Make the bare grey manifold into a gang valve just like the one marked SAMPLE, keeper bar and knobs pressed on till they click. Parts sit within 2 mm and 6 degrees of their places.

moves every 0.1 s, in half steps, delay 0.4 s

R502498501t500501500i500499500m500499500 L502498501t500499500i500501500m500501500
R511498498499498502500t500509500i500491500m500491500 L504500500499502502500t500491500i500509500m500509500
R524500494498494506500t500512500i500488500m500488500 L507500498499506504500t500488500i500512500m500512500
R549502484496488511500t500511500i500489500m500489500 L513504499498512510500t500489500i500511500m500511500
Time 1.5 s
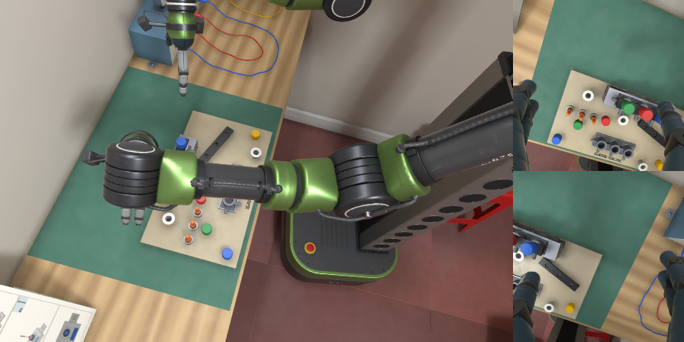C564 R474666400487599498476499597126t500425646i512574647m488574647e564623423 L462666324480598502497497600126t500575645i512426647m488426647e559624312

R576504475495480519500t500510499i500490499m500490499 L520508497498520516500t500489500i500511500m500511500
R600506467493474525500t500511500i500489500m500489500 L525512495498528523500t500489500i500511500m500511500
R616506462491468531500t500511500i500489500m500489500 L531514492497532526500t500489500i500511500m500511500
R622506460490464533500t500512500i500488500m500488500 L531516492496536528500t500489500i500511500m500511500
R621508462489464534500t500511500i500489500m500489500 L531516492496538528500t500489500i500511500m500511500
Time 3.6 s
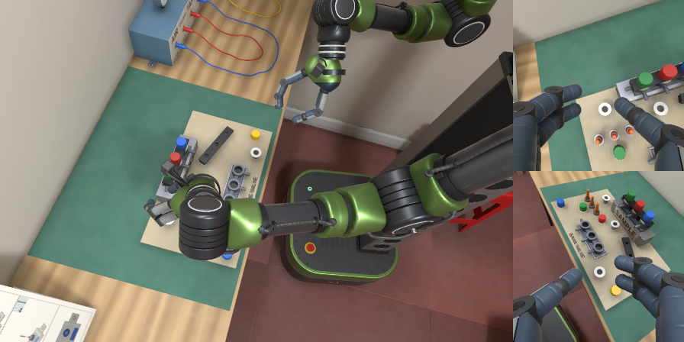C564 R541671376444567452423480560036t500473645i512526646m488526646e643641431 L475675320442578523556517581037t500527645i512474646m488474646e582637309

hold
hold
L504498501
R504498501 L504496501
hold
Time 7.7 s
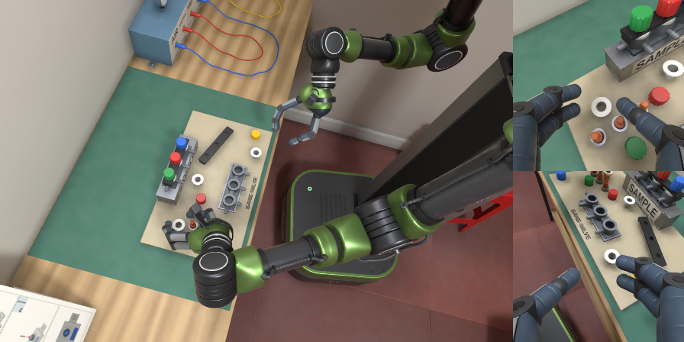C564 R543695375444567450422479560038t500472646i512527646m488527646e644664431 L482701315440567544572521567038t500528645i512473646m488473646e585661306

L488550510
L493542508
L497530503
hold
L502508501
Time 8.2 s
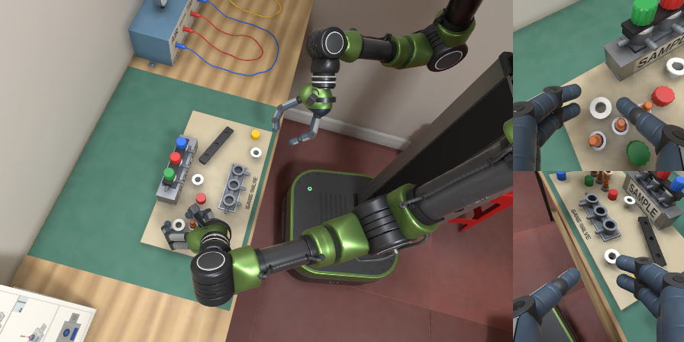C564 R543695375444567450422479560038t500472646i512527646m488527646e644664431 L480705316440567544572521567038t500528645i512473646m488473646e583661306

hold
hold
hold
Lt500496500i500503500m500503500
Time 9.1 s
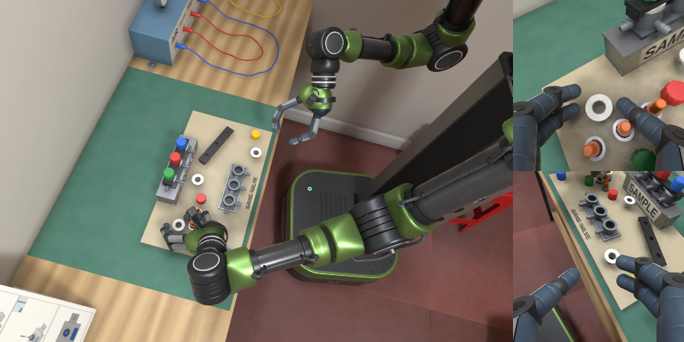C564 R543695375444567450422479560038t500472646i512527646m488527646e644664431 L479711317440567544572521567037t500528645i512473646m488473646e582660306

L502496501m500502499
L502486501t500498499i500501500m500505499
L504470501
L507440505i500501500
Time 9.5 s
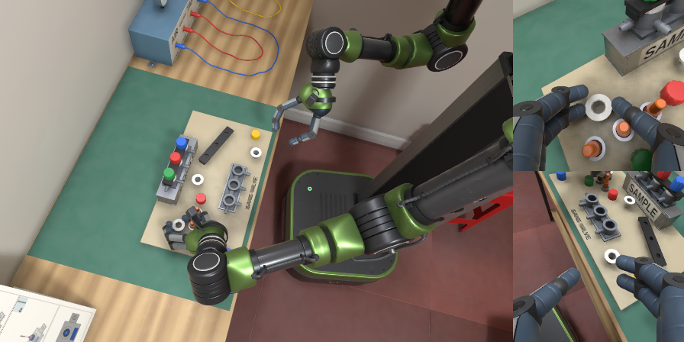C564 R543695375444567450422479560038t500472646i512527646m488527646e644664431 L479711317440567544572521567025t500522646i512481646m488479647e582660306

L517418511
L545418527497502501500
L579438546497502503500
L609468562
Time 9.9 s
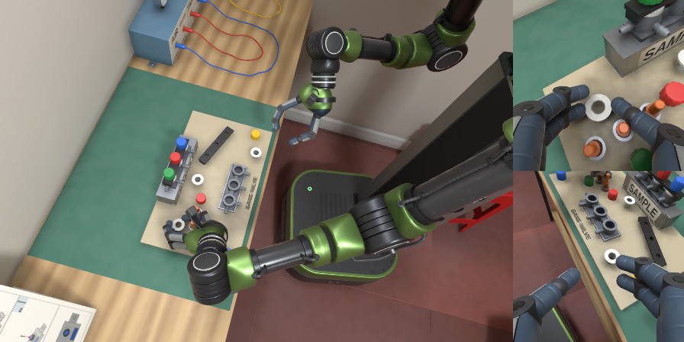C564 R543695375444567450422479560038t500472646i512527646m488527646e644664431 L479710317440567544572521567024t500522645i512482646m488480647e582660306

L622492569499502504500
L620512568
L607526561499504502500
L583530546
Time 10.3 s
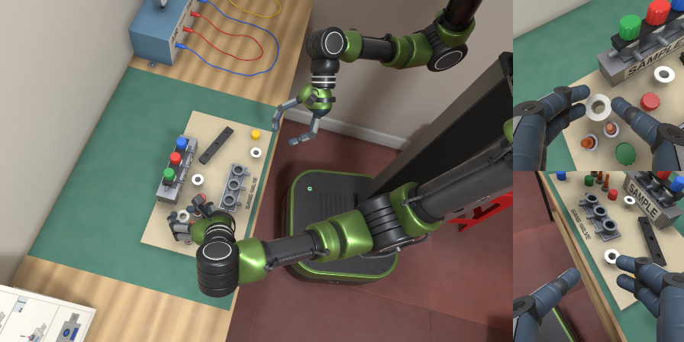C564 R543695375444567450422479560038t500472646i512527646m488527646e644664431 L484698320440567543572522566024t500522645i512482646m488480647e588663308

L557528532499502502500
L532518518
L516510508
hold
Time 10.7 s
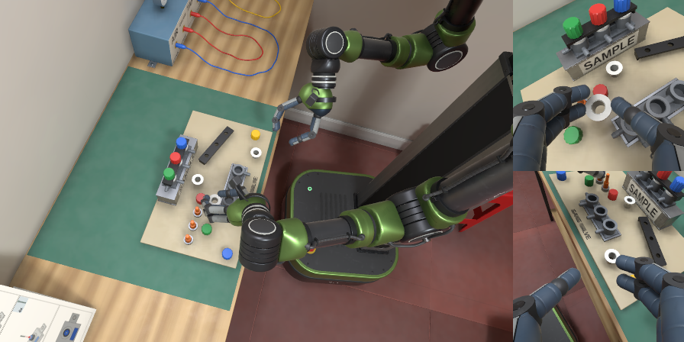C564 R543695375444567450422479560038t500472646i512527646m488527646e644664431 L502699330439567543572523565024t500522645i512483646m488480647e607667314

hold
hold
hold
L502500501
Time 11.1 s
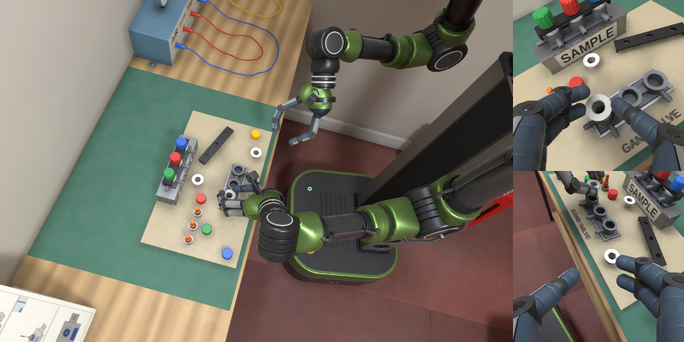C564 R543695375444567450422479560038t500472646i512527646m488527646e644664431 L509702334439566543572524565024t500522645i512483646m488480647e615667316

L502504501
L502508501
L500510500
L500510500
L500510500
L502510501
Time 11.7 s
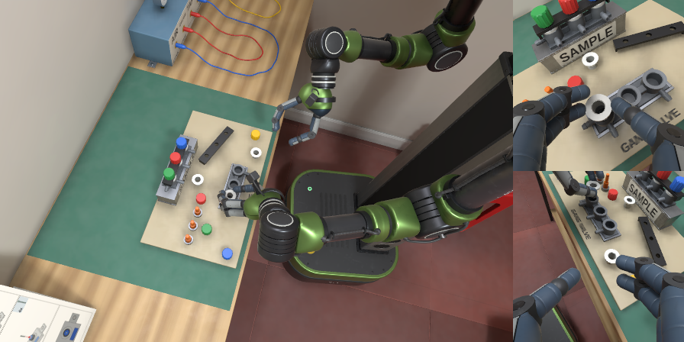C564 R543695375444567450422479560038t500472646i512527646m488527646e644664431 L509703334439566543572524565024t500522645i512483646m488480647e615667316

L502512501
L502512501
L502512501
L502512501
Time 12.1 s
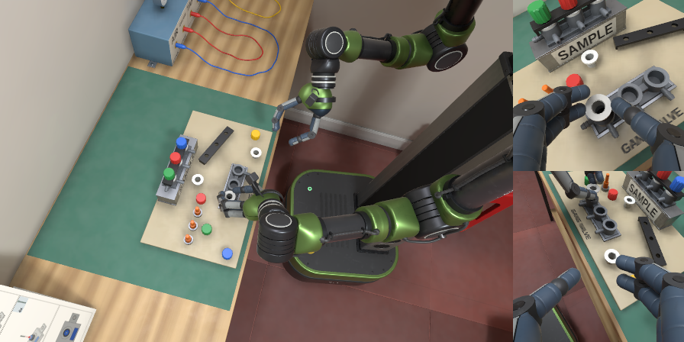C564 R543695375444567450422479560038t500472646i512527646m488527646e644664431 L509704334439566543572524565024t500522645i512483646m488480647e615667316

L502512501
hold
hold
hold
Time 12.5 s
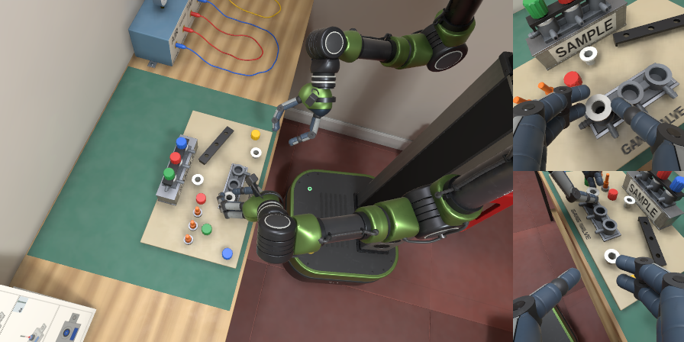C564 R543695375444567450422479560038t500472646i512527646m488527646e644664431 L509707334439566543572524565024t500522645i512483646m488480647e615667316

hold
L502500501t500499500m500503499
Lm500501500
Lt500501500i500499500m500499500
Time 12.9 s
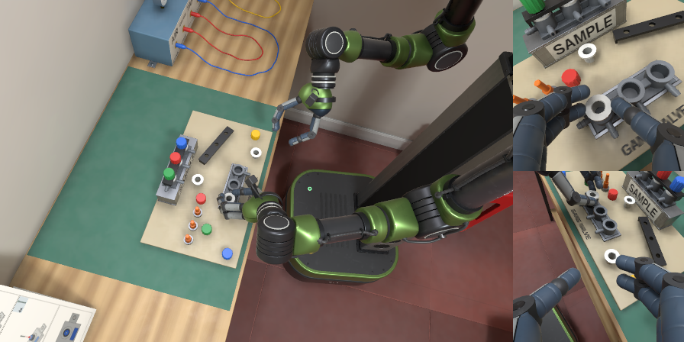C564 R543695375444567450422479560038t500472646i512527646m488527646e644664431 L509708334439566543572524565024t500522645i512483646m488480647e615667316

Lt500502500i500497500m500498500
Lt500503500m500497500
hold
Li500497500m500498500
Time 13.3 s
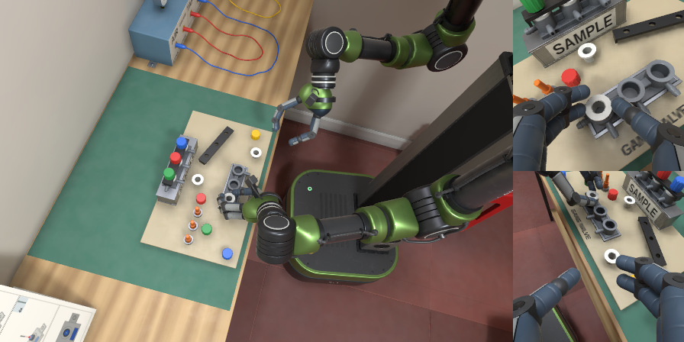C564 R543695375444567450422479560038t500472646i512527646m488527646e644664431 L509708334439566543572524565024t500523645i512483646m488480647e615667316

hold
L503496499m500499500
L504486500
L501472503500498500500
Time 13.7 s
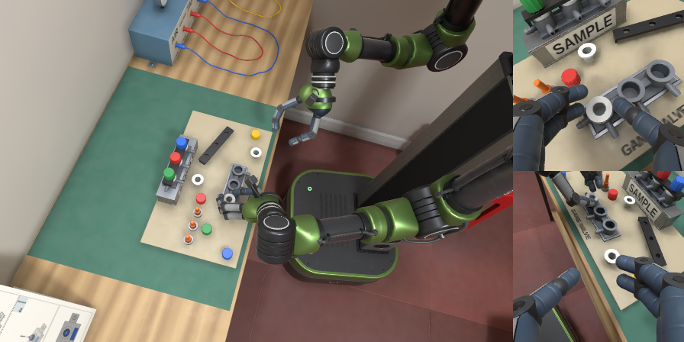C564 R543695375444567450422479560038t500472646i512527646m488527646e644664431 L509708334439566543572524565030t500525645i512479646m488477647e615667316

L486460514501488498500t500499500i500499500
L468456529501476498500
L448462543503462499500t500499500i500499500
L438472552503454499500t500501500
L433482554503452499500t500501500
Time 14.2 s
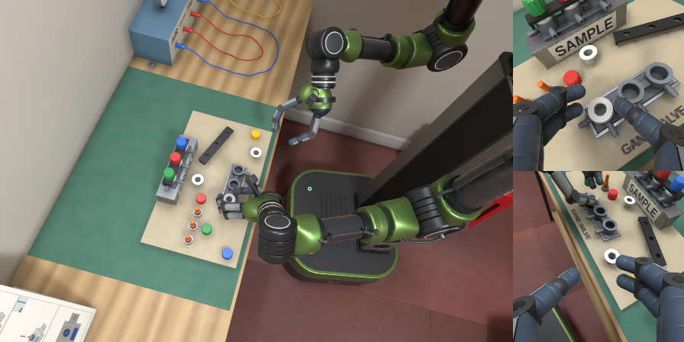C564 R543695375444567450422479560038t500472646i512527646m488527646e644664431 L509706334439566543572524565032t500525645i512478646m488476647e615667316

L436490553504456500500
L446498542504464500500
L461504530504474500500
L477506517502484501500
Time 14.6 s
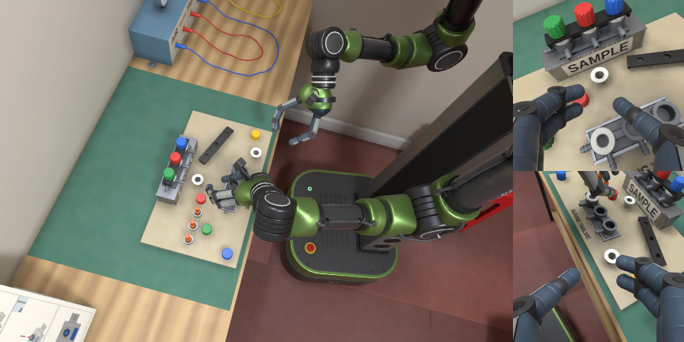C564 R543695375444567450422479560038t500472646i512527646m488527646e644664431 L501701340433567531559523578032t500525645i512477646m488476647e614667316

hold
hold
hold
hold
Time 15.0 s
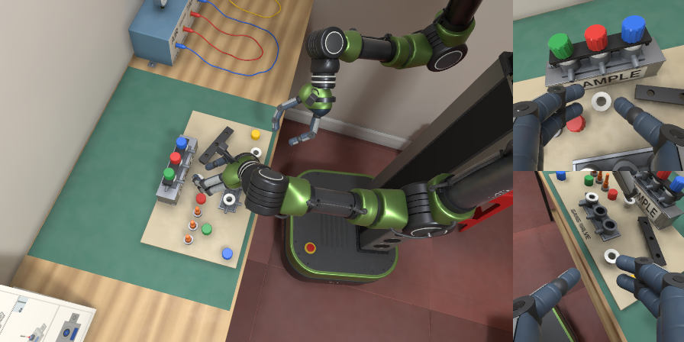C564 R543695375444567450422479560038t500472646i512527646m488527646e644664431 L492701346429567519543521588032t500525645i512477646m488476647e611667316

hold
hold
hold
L501500498
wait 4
L495514502500496500500t500503500i500496500m500497499
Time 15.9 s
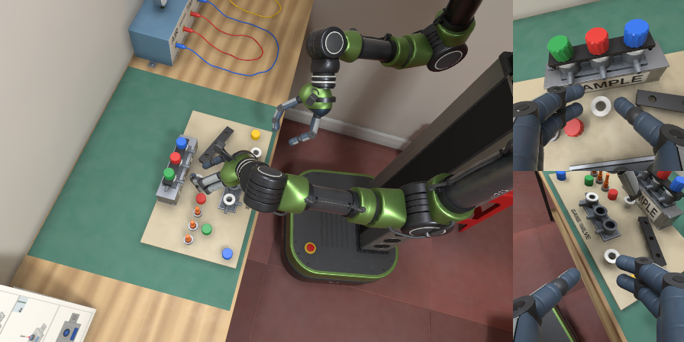C564 R543695375444567450422479560038t500472646i512527646m488527646e644664431 L491701347428567517541521589032t500525645i512477646m488476647e610667317

L487528506500494500500
L483544506500492500500m500498500
L485548505500492500500
L493542502
L497530501500496500500
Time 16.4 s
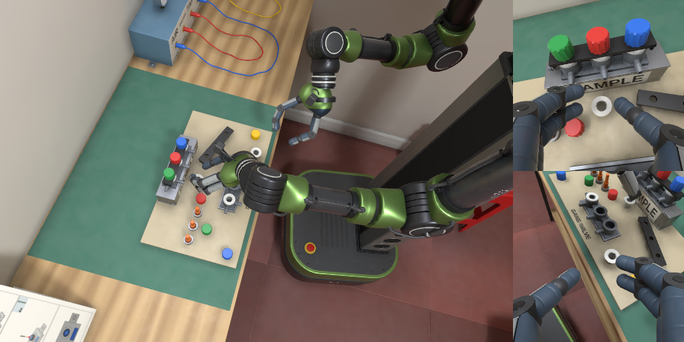C564 R543695375444567450422479560038t500472646i512527646m488527646e644664431 L491702347428567517541521589033t500526645i512476646m488475647e610667317

L500518500
L502508501
hold
hold
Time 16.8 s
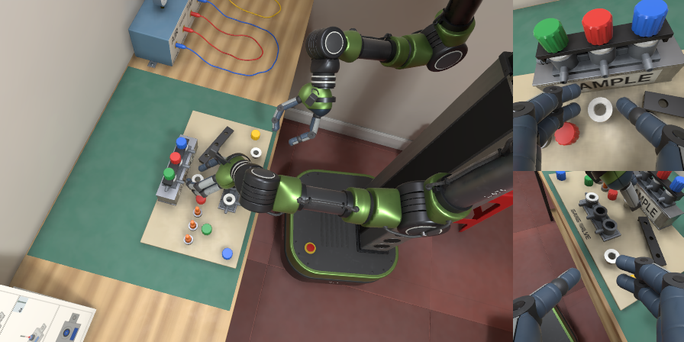C564 R543695375444567450422479560038t500472646i512527646m488527646e644664431 L488709347427567514537521591038t500528645i512473646m488473647e609667317

Lt500496500i500504500m500504500
Lt500495500i500510500m500505500
Li500504500m500505500
Lt500495500i500505500m500505500
Lt500495500i500503500m500505500
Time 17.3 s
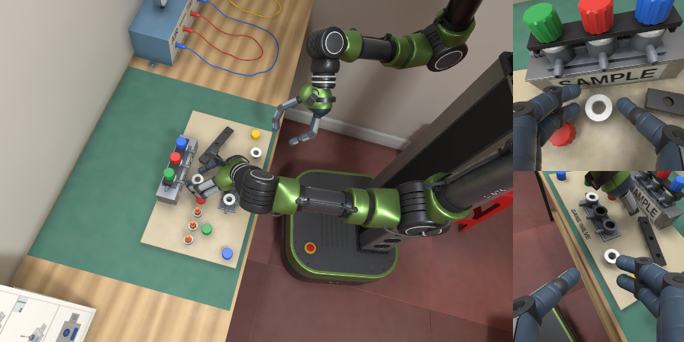C564 R543695375444567450422479560038t500472646i512527646m488527646e644664431 L488711348427567514536521591038t500528645i512473646m488473647e608667317

Lt500498500i500501500m500501500
Lt500499499m500502499
hold
Lt500497500i500502500m500505499
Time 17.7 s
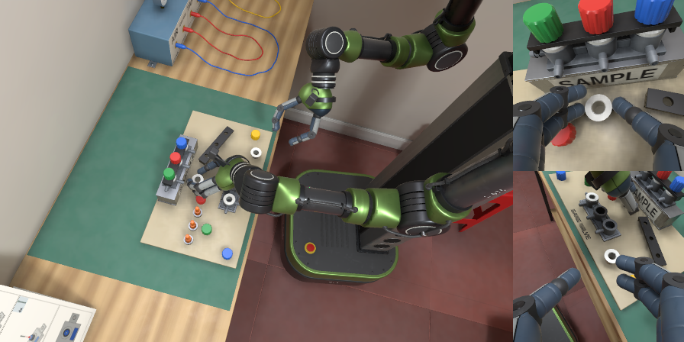C564 R543695375444567450422479560038t500472646i512527646m488527646e644664431 L488711348427567514536521591027t500523645i512479646m488478647e609667317

L502488501t500497500
L506476500500504500500
L521464506500514500500m500504499
L541458509497526501500
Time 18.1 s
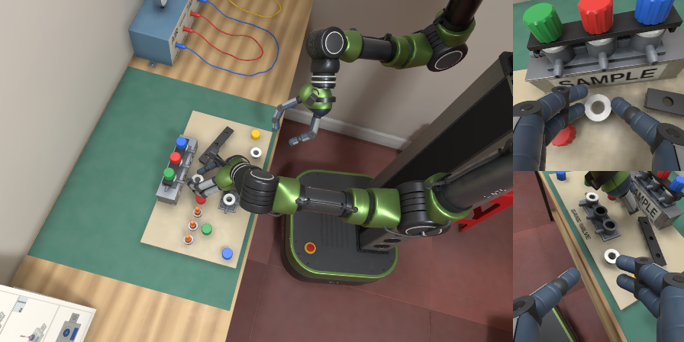C564 R543695375444567450422479560038t500472646i512527646m488527646e644664431 L488711348427567514536521591025t500522645i512480646m488479647e609667317

L562460517497538501500
L576466520497544501500
L582474522497548501500
L583480522497548501500
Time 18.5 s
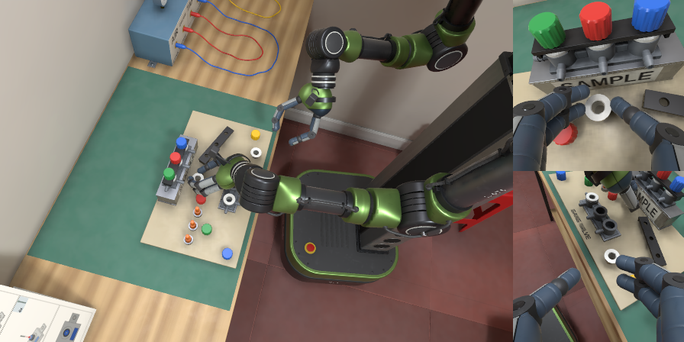C564 R543695375444567450422479560038t500472646i512527646m488527646e644664431 L489709348428567515538521590024t500522646i512482646m488479647e609667317

L581486524497546501500
L577494522497542501500
L561502519497534501500
L546506513498524499500
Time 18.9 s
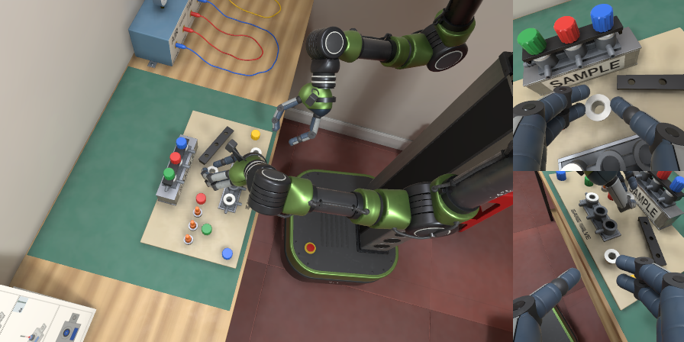C564 R543695375444567450422479560038t500472646i512527646m488527646e644664431 L499703351432567529556522580024t500522646i512482646m488479647e614667316

L527506508500514500500
hold
hold
hold
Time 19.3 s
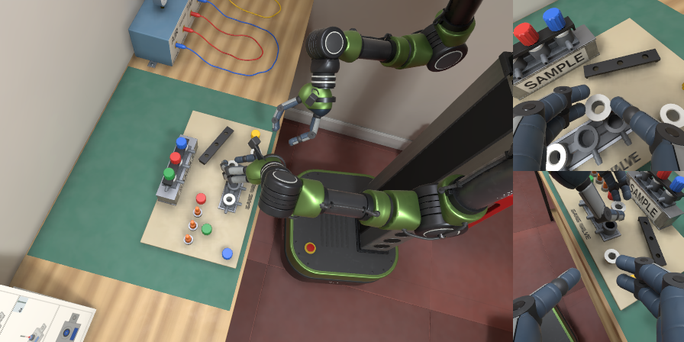C564 R543695375444567450422479560038t500472646i512527646m488527646e644664431 L511702355440567543573524565024t500522646i512482646m488479647e618667316

hold
L502500501
L502504501
L502508501
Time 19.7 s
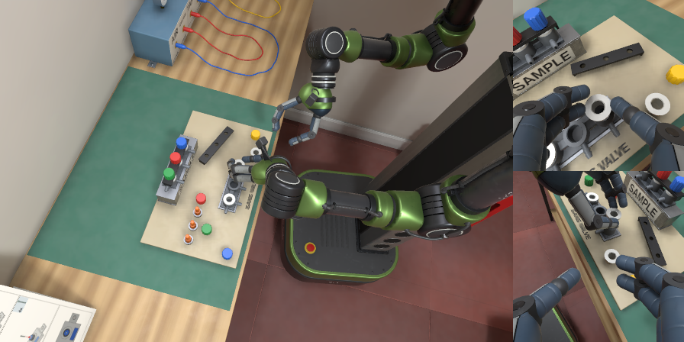C564 R543695375444567450422479560038t500472646i512527646m488527646e644664431 L514703356442567546576524560024t500522646i512482646m488479647e619667316

L502510501
L502512501
L502512501
L502514501
L503514499
L503514499
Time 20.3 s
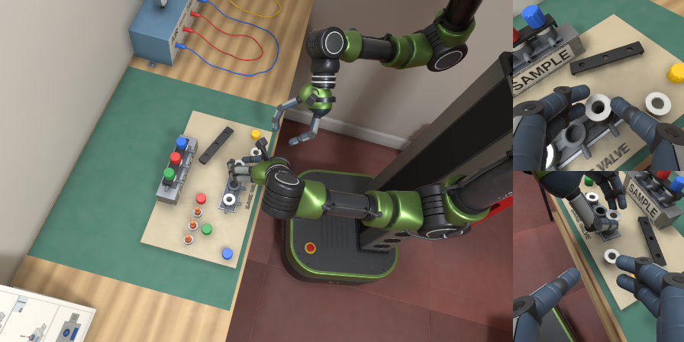C564 R543695375444567450422479560038t500472646i512527646m488527646e644664431 L514704356442567546576524560024t500522646i512482646m488479647e619667316

L503512499
L502512501
L502514501
L502512501
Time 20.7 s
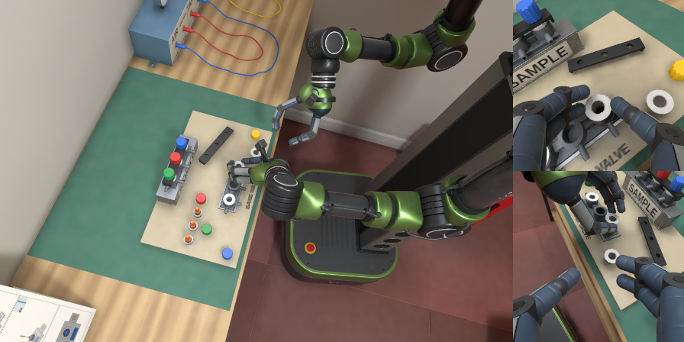C564 R543695375444567450422479560038t500472646i512527646m488527646e644664431 L514706356442567547576524560024t500522646i512482646m488479647e619667316

hold
hold
hold
Lt500499500m500502500
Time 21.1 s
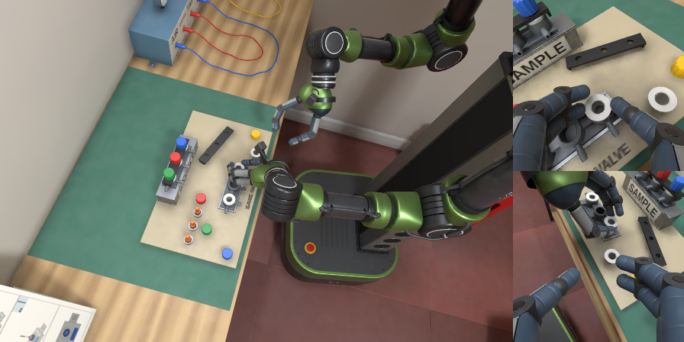C564 R543695375444567450422479560038t500472646i512527646m488527646e644664431 L514708356442567547576524560024t500522646i512482646m488479647e619667316

Lt500501500m500501500
Lt500502500i500498500m500498500
Lt500503500i500497500m500497500
Lt500503500i500496500m500496500
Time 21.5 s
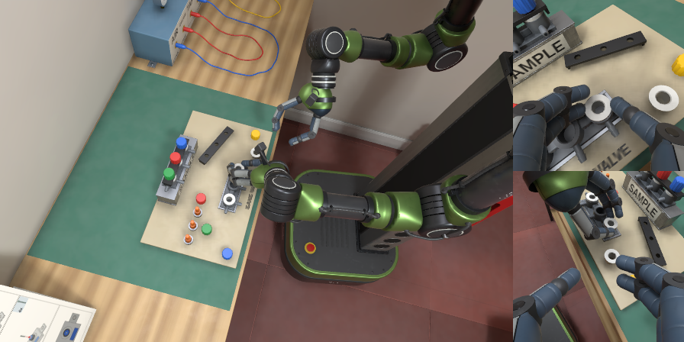C564 R543695375444567450422479560038t500472646i512527646m488527646e644664431 L515709356442567547576524560024t500521646i512482646m488479647e619667316

hold
Li500496500m500499500
hold
Lm500501499
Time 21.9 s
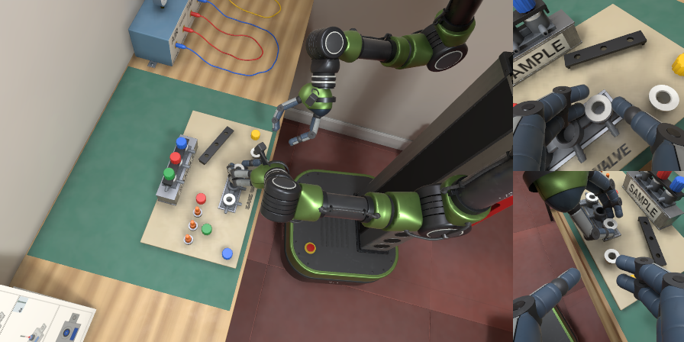C564 R543695375444567450422479560038t500472646i512527646m488527646e644664431 L515709356442567546576524560027t500524646i512481646m488478647e619667316

hold
L502492501
L502480501
L493464489500498500500
L478450466500492500500
L458442440500484500500
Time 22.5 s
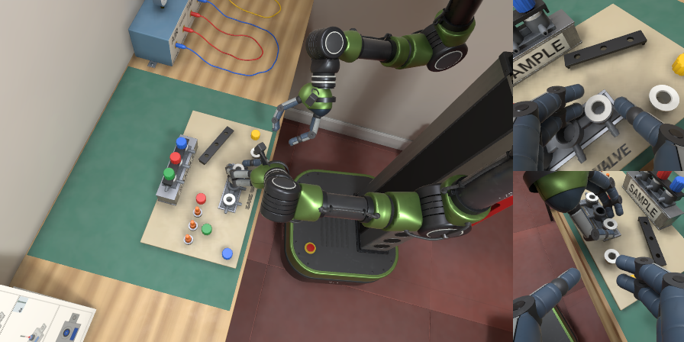C564 R543695375444567450422479560038t500472646i512527646m488527646e644664431 L514709356442567546576524560032t500526646i512476646m488476646e619667316

L439442418500478500500
L429444403503474499500
L424448395503472499500
L423452390503470499500
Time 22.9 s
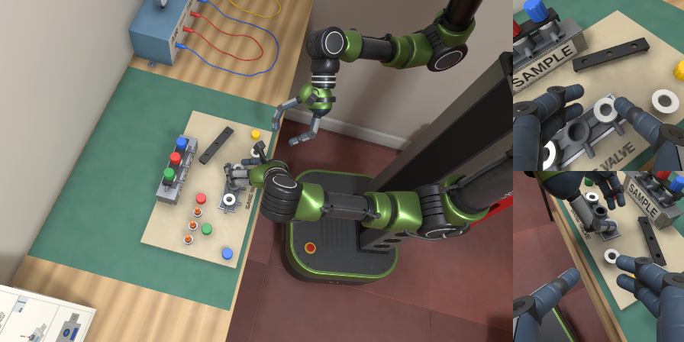C564 R543695375444567450422479560038t500472646i512527646m488527646e644664431 L513704353441567545575524562032t500526646i512476646m488476646e619667316

L421454390500468500500
L421454390500466500500
L420454389500466500500
R496502499 L420458389500466500500
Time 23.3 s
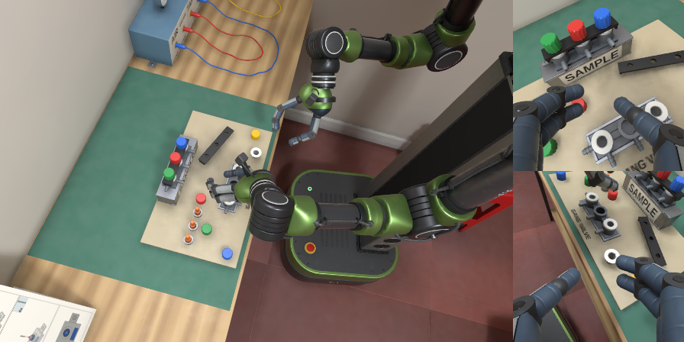C564 R543695375444567450422479560038t500472646i512527646m488527646e644664431 L501696338436567538566523571032t500526646i512476646m488476646e611667316

R482506496500498500500 L420458389500468500500
R460514492 L420460389500468500500
R433524484 L420462389500468500500
R423530482499498502500 L421466392500470500500
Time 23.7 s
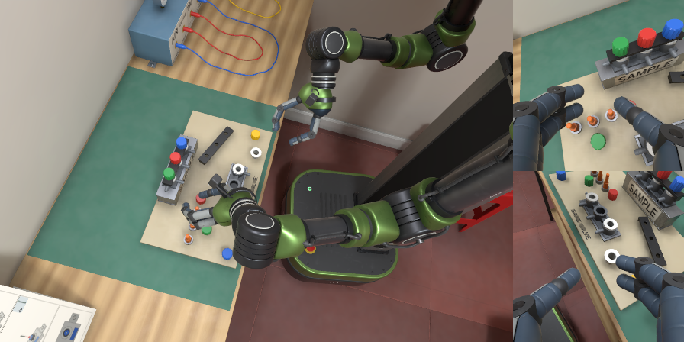C564 R543695375444567450422479560038t500472646i512527646m488527646e644664431 L489689321431567527553522582032t500526646i512476646m488476646e601666313

R432530483 L425470397500472500500
R455524488500498500500 L437476412500478500500
L454486434500484500500
R493504497 L473492458500490500500
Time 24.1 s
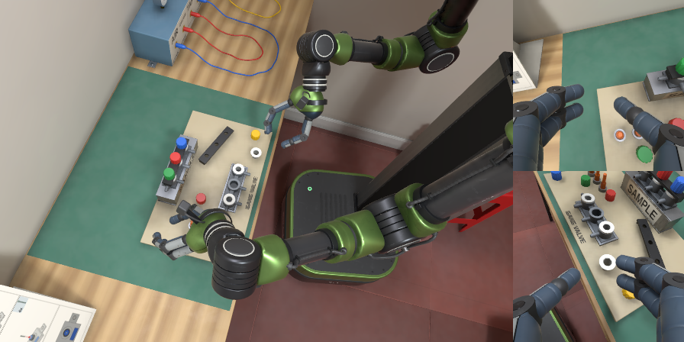C564 R536697374445567450422480559038t500472646i512527646m488527646e639666430 L476683303428567515538521590032t500526646i512476646m488476646e590663307

hold
hold
hold
hold
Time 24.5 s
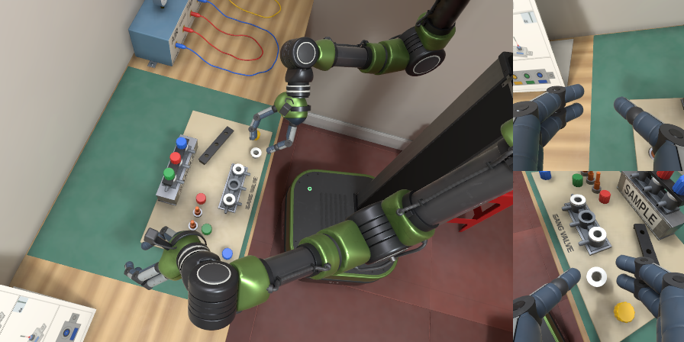C564 R529701371445567449421480558038t500472646i512527646m488527646e630667428 L466680290427568507528521594032t500526646i512476646m488476646e580659302

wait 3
L503498503
hold
hold
R495516496 Lt500494500i500505500m500504500
R490532492
R487546489 Lm500504500
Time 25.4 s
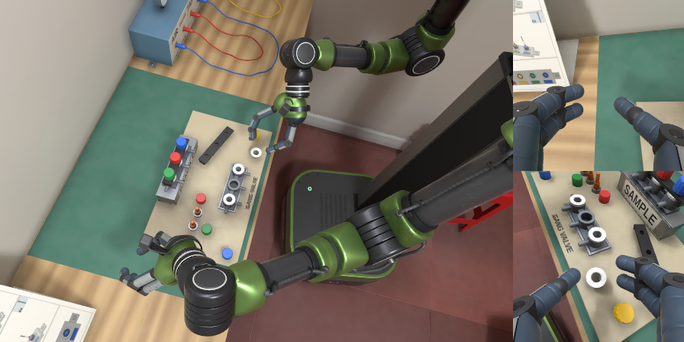C564 R528701371445567449421479558038t500472646i512527646m488527646e629667428 L464680288427568506527521594032t500526646i512476646m488476646e578658301

R489548489 Lt500497499i500501500m500501500
R494542493 Lt500497499i500502500m500502500
R499532497 Lt500498499i500501500m500501500
Lt500498500
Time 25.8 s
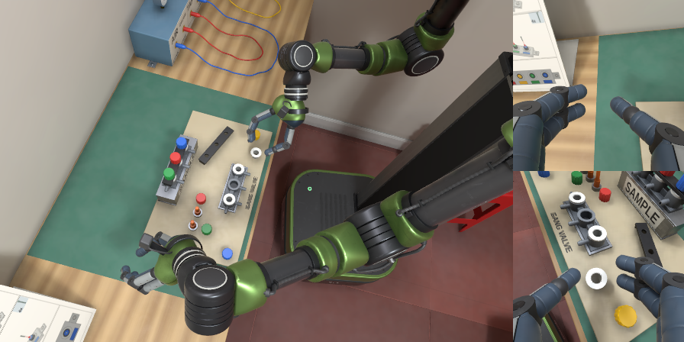C564 R527704371445567449421480558038t500472646i512527646m488527646e629667428 L465680288427568506527521594024t500521646i512480646m488479646e579658301

Lt500501500m500501500
hold
hold
hold
